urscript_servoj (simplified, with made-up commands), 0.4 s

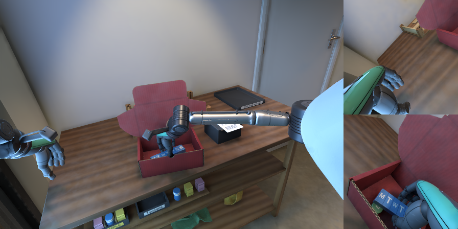R joints 95 7 -87 67 52 -68 59, 652 76 39, 0 1 -100, 99 14 0, 30, tips 15 23 124, 21 68 126, 4 68 125, -12 68 122, -28 64 110. L joints 65 47 -13 75 57 -86 -15, 635 423 133, 1 0 -100, -97 25 -1, 40, tips 15 -20 124, 21 -74 125, 4 -74 125, -12 -75 122, -27 -77 109. Torso joints 178. Base. Camera 108 218 507, 83 -28 -48, -36 -93 -10
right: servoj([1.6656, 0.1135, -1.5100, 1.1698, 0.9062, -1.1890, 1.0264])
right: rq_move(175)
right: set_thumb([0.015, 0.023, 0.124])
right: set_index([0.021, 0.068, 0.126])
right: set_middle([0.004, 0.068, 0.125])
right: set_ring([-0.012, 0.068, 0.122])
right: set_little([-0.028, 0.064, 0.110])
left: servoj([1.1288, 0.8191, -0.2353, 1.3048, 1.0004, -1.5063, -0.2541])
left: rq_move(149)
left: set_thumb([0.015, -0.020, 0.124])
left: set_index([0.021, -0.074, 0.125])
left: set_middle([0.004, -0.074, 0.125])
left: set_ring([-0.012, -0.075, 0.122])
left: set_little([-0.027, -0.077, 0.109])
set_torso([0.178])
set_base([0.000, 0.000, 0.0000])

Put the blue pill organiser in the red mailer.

right: servoj([1.6582, 0.1178, -1.5132, 1.1742, 0.8992, -1.1830, 1.0319])
right: rq_move(215)
right: set_thumb([0.016, 0.038, 0.121])
right: set_index([0.021, 0.059, 0.124])
right: set_middle([0.004, 0.064, 0.124])
right: set_ring([-0.012, 0.066, 0.121])
left: servoj([1.1286, 0.8190, -0.2355, 1.3039, 1.0004, -1.5058, -0.2545])
left: rq_move(150)
left: set_thumb([0.015, -0.019, 0.124])
left: set_index([0.021, -0.074, 0.126])
left: set_little([-0.027, -0.078, 0.109])
set_base([0.000, 0.000, -0.0001])
